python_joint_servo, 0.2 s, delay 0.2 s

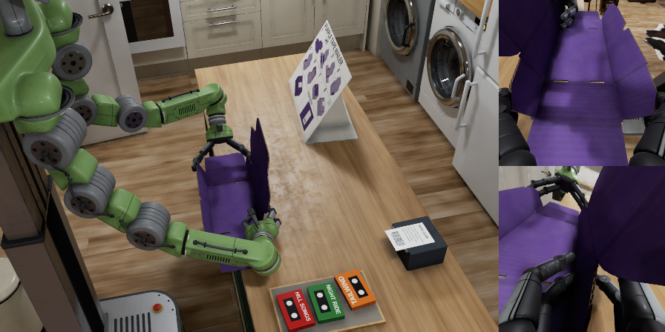R joints 17 14 22 42 105 -114 2, 554 -85 904, 15 92 -37, 94 -2 33, 19, tips 18 -17 146, 18 19 147, -18 16 147, -18 -16 146. L joints 20 -6 55 38 94 -131 31, 480 176 898, -2 -76 -64, -100 3 0, 126, tips 19 101 127, 18 -100 130, -18 -101 130, -18 101 130. Torso joints 783. Base. Camera 366 -1218 2112, 11 75 -66, 98 -19 -5
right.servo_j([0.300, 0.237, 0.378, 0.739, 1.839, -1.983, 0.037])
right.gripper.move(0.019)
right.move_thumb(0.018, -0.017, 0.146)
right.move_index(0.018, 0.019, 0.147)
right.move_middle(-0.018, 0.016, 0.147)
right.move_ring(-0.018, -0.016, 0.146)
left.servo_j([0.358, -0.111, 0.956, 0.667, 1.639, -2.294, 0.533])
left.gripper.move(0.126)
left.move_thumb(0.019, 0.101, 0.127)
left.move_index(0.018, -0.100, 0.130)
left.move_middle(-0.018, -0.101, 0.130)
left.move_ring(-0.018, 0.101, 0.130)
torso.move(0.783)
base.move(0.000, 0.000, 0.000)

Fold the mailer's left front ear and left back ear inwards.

right.servo_j([0.297, 0.251, 0.356, 0.723, 1.837, -1.968, 0.004])
right.gripper.move(0.003)
right.move_thumb(0.018, -0.017, 0.147)
right.move_index(0.018, 0.010, 0.145)
right.move_middle(-0.018, 0.017, 0.146)
right.move_ring(-0.018, -0.022, 0.149)
left.servo_j([0.339, -0.114, 0.951, 0.671, 1.631, -2.277, 0.526])
left.move_thumb(0.019, 0.096, 0.131)
left.move_index(0.018, -0.092, 0.136)
left.move_middle(-0.018, -0.094, 0.136)
left.move_ring(-0.018, 0.094, 0.136)
